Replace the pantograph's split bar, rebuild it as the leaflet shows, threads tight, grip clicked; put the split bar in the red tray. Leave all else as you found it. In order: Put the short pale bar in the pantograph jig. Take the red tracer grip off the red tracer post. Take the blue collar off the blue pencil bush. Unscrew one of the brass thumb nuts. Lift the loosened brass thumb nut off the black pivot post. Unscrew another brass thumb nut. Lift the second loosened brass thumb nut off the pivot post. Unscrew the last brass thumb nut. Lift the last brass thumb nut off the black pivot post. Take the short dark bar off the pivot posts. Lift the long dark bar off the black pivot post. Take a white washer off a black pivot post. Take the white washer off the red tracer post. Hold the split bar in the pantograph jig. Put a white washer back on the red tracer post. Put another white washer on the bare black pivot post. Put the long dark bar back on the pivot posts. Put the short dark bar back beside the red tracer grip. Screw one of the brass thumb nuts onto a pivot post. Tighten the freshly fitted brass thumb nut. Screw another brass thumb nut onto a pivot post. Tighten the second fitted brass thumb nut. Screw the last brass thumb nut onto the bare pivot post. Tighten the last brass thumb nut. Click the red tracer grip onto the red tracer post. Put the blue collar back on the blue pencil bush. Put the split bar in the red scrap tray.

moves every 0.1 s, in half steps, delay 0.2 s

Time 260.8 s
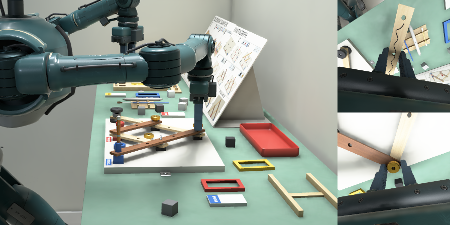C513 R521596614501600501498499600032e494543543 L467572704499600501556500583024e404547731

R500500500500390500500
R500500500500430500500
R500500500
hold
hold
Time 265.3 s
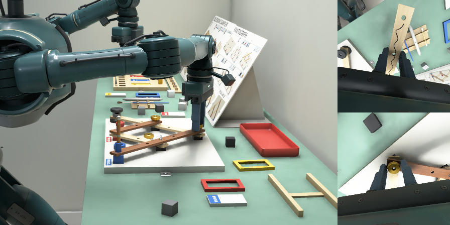C513 R520596614499600501475500403032e494538544 L467572704499600501556500583024e404547731

R500500500500382500500
R500498500500382500500
R500500500500384500500
R500502500500384500500
R500500500500382500500
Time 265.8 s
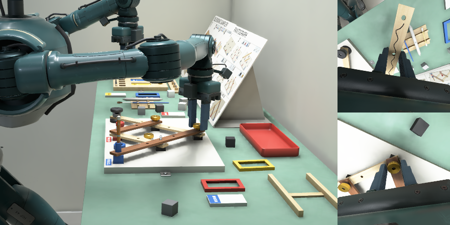C513 R520596614500600500575500434032e494540544 L467572704499600501556500583024e404547731

R500500500500382500500
R500500500500384500500
R500500500500382500500
R500500500500382500500
R500500500500382500500
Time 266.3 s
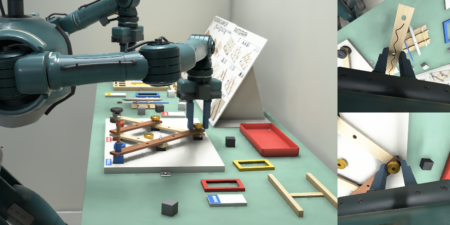C513 R520596614500600500593500537032e494542544 L467572704499600501556500583024e404547731

R500500500500382500500
R500500500500384500500
R500500500498382501500
R500500500498382501500
R500500500500384500500
